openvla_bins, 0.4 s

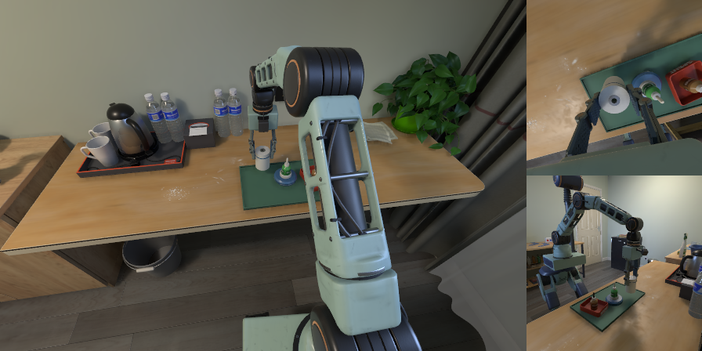R -2 -85 826, 0 70 72, 100 -4 5, 55. Camera 648, 0 -69 -72

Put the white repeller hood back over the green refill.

156 97 83 128 128 128 99
